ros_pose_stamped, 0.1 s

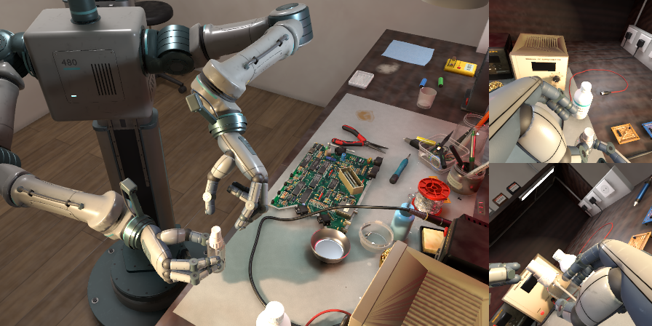R 604 285 109, 2 100 -2, 100 -2 -2, 24, tips 15 28 122, 23 67 122, 6 67 122, -8 28 65, -17 31 57. L 587 312 186, 53 -42 -74, -52 -85 11, 43, tips 15 -19 122, 24 -76 123, 6 -76 123, -8 -31 78, -18 -32 70. Camera 1054 306 694, -76 6 -65, 7 100 0
right_pose: {position: {x: 0.6039, y: 0.2853, z: 0.1087}, orientation: {x: -0.516, y: -0.496, z: -0.495, w: 0.493}}
right_gripper: {position: 0.0242}
right_thumb: {thumb_x: 0.0148, thumb_y: 0.0282, thumb_z: 0.1217}
right_index: {index_x: 0.0234, index_y: 0.0675, index_z: 0.1223}
right_middle: {middle_x: 0.0060, middle_y: 0.0674, middle_z: 0.1221}
right_ring: {ring_x: -0.0082, ring_y: 0.0284, ring_z: 0.0646}
right_little: {little_x: -0.0170, little_y: 0.0314, little_z: 0.0565}
left_pose: {position: {x: 0.5869, y: 0.3123, z: 0.1864}, orientation: {x: 0.902, y: -0.234, z: 0.332, w: 0.145}}
left_gripper: {position: 0.0425}
left_thumb: {thumb_x: 0.0150, thumb_y: -0.0186, thumb_z: 0.1217}
left_index: {index_x: 0.0241, index_y: -0.0758, index_z: 0.1227}
left_middle: {middle_x: 0.0059, middle_y: -0.0764, middle_z: 0.1226}
left_ring: {ring_x: -0.0084, ring_y: -0.0313, ring_z: 0.0782}
left_little: {little_x: -0.0185, little_y: -0.0321, little_z: 0.0705}

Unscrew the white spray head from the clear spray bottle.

right_pose: {position: {x: 0.6039, y: 0.2852, z: 0.1090}, orientation: {x: -0.516, y: -0.496, z: -0.495, w: 0.493}}
right_gripper: {position: 0.0088}
right_thumb: {thumb_x: 0.0177, thumb_y: 0.0569, thumb_z: 0.1089}
right_index: {index_x: 0.0219, index_y: 0.0535, index_z: 0.1185}
right_middle: {middle_x: 0.0052, middle_y: 0.0525, middle_z: 0.1162}
right_ring: {ring_x: -0.0083, ring_y: 0.0285, ring_z: 0.0628}
right_little: {little_x: -0.0164, little_y: 0.0312, little_z: 0.0576}
left_pose: {position: {x: 0.5847, y: 0.3170, z: 0.1777}, orientation: {x: 0.867, y: -0.279, z: 0.375, w: 0.174}}
left_thumb: {thumb_x: 0.0151, thumb_y: -0.0187, thumb_z: 0.1218}
left_middle: {middle_x: 0.0059, middle_y: -0.0765, middle_z: 0.1226}
left_ring: {ring_x: -0.0083, ring_y: -0.0312, ring_z: 0.0784}
left_little: {little_x: -0.0182, little_y: -0.0323, little_z: 0.0709}
